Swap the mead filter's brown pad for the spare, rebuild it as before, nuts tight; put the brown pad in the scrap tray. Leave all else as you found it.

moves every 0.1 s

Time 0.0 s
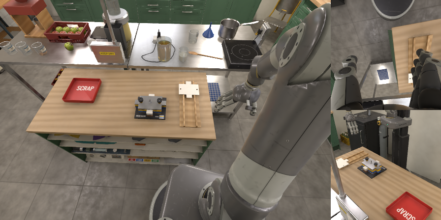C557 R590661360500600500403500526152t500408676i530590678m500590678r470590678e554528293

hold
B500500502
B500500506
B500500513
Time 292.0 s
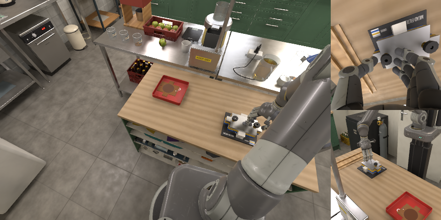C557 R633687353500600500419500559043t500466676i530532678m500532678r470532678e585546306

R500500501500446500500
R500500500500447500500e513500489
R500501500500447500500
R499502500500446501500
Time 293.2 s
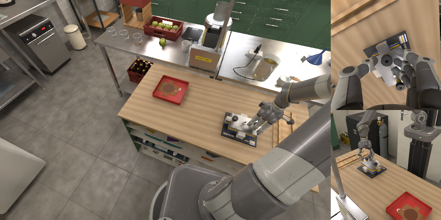C557 R633689353500600500424500435043t500466676i530532678m500532678r470532678e598547295

Rt500508500i500493500m500493500r500493500e504501496
R500500499500501500500t500503499i500499500m500499500r500499500
R500500499500502500500t500512497i500495499m500494499r500494499e504501496
R499500500500504500500t500505500i500496500m500495500r500495500e504501496
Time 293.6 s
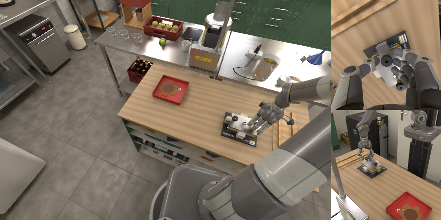C557 R633689353500600500423500436032t500473675i530528677m500528678r470527678e600548293

R499500500500508500500r500496500
R500500500500513500500t500497501m500501500r500496500
R500500501500522500500t500500501m500499499r500501500
R500500501500531500500t500511496i500495499m500493498r500495499
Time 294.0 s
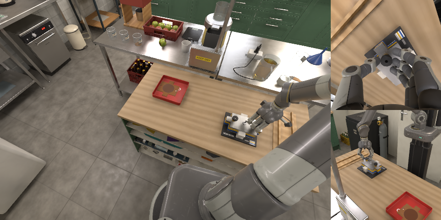C557 R633689353500600500408500460031t500473676i530524678m500527678r470524678e599548294

R501500500500542500500t500523491i500490497m500486496r500490497
R500500500500551500500t500528487i500487495m500483495r500486495
R499499500500554500500t500525489m500482495
R498499500500554500500t500522491i500495499m500480495r500494499
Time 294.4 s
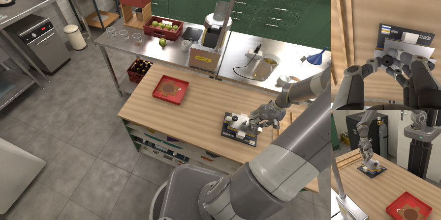C557 R633689352499600500406499535026t500479674i530512673m500528678r470511673e594547299

R497499501500555500500t500519493i500499501m500480495r500499501
R497499501500555499500t500516494i500502502m500484496r500502502
R497499502499554499500t500513495i500504501m500486496r500504501
R498499503500554500500t500509497i500505502m500488497r500506502
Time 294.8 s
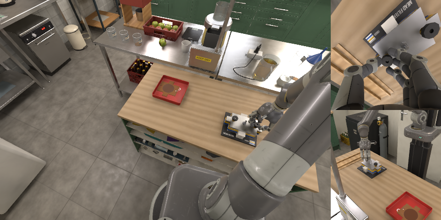C557 R633689352500600500455500589026t500478675i530513675m500528678r470512675e587546304

R499499503500555500500t500506498i500506502m500490498r500506502e480502517
R499499503500554500500t500505498i500505502m500491498r500505502
R499500503500554499500
R500500502500555500500
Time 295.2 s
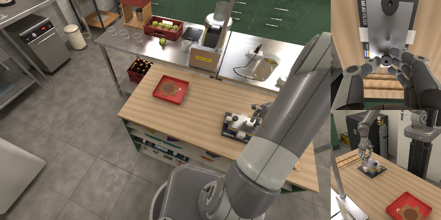C557 R632689352500600500547500588028t500475676i530519677m500526678r470518677e579547311

R500500502500555500500t500510497m500492498
R500500502499554500500t500511496i500499499m500491497r500499499
R500500502500554500500t500512496
R501500502500555499500t500512496i500498499m500490497r500498499
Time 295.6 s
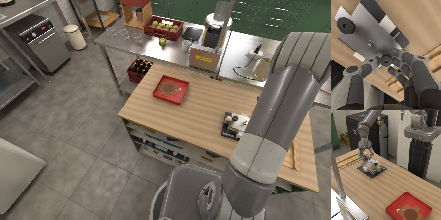C557 R632689352500600500594500534027t500475676i530518676m500526678r470517676e572549317

R501499502500555499500t500513496
R501500502500554500500t500514495i500498500m500489497r500498500
R502500502500554500500
R502499502500555500500t500512496i500499500e479516520
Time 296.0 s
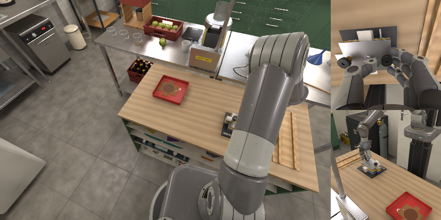C557 R632689353500600500582500443027t500476675i530517676m500527678r470515676e564554325

R502500501500555499500t500511496i500501500m500489497r500501500
R502500501500554499500t500509497m500490497
R502500500500552500500t500507498i500502501m500491498r500502501e480522518
R502500500500551500500t500506498i500502501m500490497r500502501
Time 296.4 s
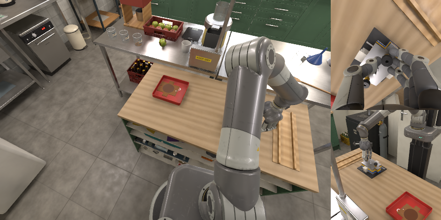C557 R632689353500600500514500401027t500477676i530518676m500527679r470517676e554563333

R502500500500552500500
R502500499500553500500m500491498
R501500499500554500500i500501500r500501500
R501500499500554500500t500505498m500490497
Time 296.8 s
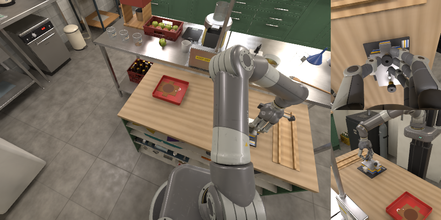C557 R633689353500600500436500423028t500477676i530519677m500528679r470518677e547573339

R500500499500554500500r500501500e484529513
R500500500500555500500t500506498
R500500500500555500500t500508498i500499500r500499500
R500500500500554500500t500510497m500489497
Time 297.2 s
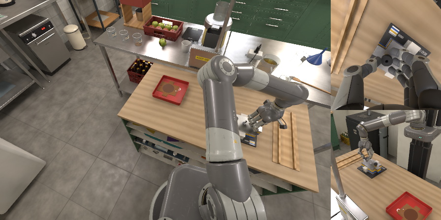C557 R633689353500600500400500497027t500476676i530519677m500527678r470518677e541586344

R500500500500545500500
R499500500500533500500t500509497e489532507
R499499501500518500500t500507498m500490498e491529506
R499499502500506500500r500501500
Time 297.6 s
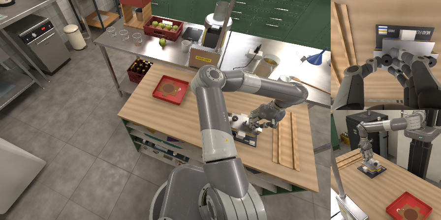C557 R633689352500600499408500538027t500476676i530519677m500527679r470517677e537599347

R499500501t500506498i500501500m500491498
Rt500505498r500502500
Rt500504499m500493498
Rt500502499m500497499r500500501
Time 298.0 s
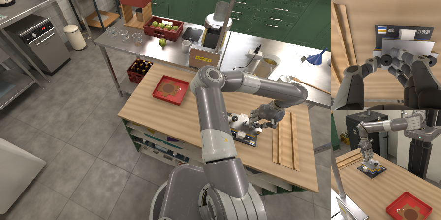C557 R633689352500600500408500539028t500475676i530519677m500526679r470519677e537599347

Rt500501500m500501500r500499500e500507501
R500500501500497500500t500499500i500501500m500502500r500501500e497509501
R500500501500495500500t500498500i500503500m500504500r500503500e498508501
R500500500500490500500t500496500i500505500m500504500r500505500e499501500
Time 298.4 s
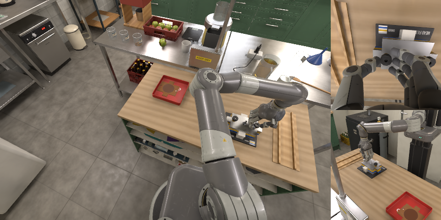C557 R633689353500600500406500533033t500473676i530521677m500529679r470520677e536602348

R500500499500484500500t500492499i500510500m500507499r500510500
R500499499500476500500i500509501m500502500r500509501
R500498500500468500500t500495500r500507501
R501497500500459500500t500498500i500503501m500499500r500504501e508470494
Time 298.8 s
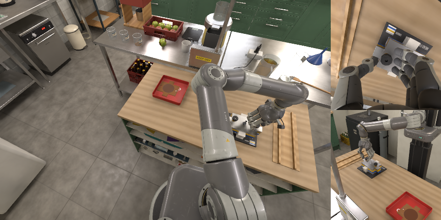C557 R633688353500600500400500491043t500466676i530530678m500532679r470530678e537596347

R500497500500451500500
R500498500500447500500i500501500
R500499500500446500500
R499499501500446500500
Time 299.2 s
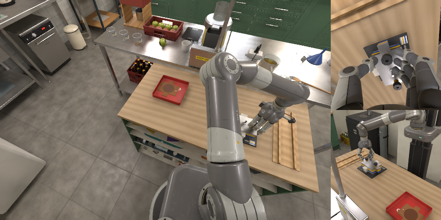C557 R633688353500600500430500428043t500466676i530531678m500532678r470531678e542582343

R499499500500447500500
R500500500500447499500
R500500500500447499500
R499500500499446500500
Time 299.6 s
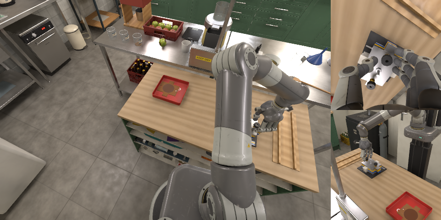C557 R633688353500600500517500401043t500466676i530531678m500532678r470531678e548570338

R500500499499446500500e515479487
R500499499500447500500
R499499499500446500500
R499500499500446500500
